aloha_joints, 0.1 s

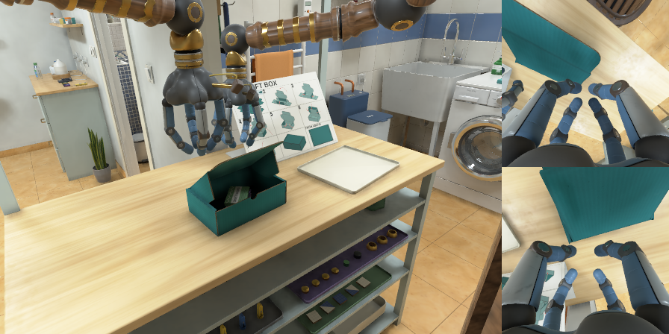R joints 35 58 -89 75 67 -84 8, 722 -150 1015, -10 10 -99, 84 55 -3, 55, tips 0 -37 179, 37 0 179, 0 37 179, -37 0 179. L joints 30 76 -108 105 71 -77 67, 595 36 1087, 1 0 -100, -98 22 0, 24, tips 0 22 179, 23 0 179, 0 -22 179, -23 0 179. Torso joints 625. Base. Camera -68 329 1377, 75 -49 -44, -57 -82 -4
[0.519, 1.321, -1.882, 1.825, 1.231, -1.345, 1.166, 0.12, 0.000, 0.022, 0.179, 0.023, 0.000, 0.179, 0.000, -0.022, 0.179, -0.023, 0.000, 0.179, 0.606, 1.016, -1.546, 1.310, 1.169, -1.459, 0.133, 0.28, 0.000, -0.037, 0.179, 0.037, 0.000, 0.179, 0.000, 0.037, 0.179, -0.037, 0.000, 0.179, 0.625, 0.000, 0.000, 0.000]

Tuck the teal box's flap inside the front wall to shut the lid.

[0.486, 1.337, -1.880, 1.865, 1.240, -1.355, 1.112, 0.07, 0.000, 0.015, 0.176, 0.014, 0.000, 0.175, 0.000, -0.016, 0.175, -0.015, 0.000, 0.175, 0.487, 1.029, -1.518, 1.126, 1.235, -1.415, -0.131, 0.28, 0.000, -0.037, 0.179, 0.037, 0.000, 0.178, 0.000, 0.037, 0.179, -0.038, 0.000, 0.179, 0.624, 0.000, 0.000, 0.000]
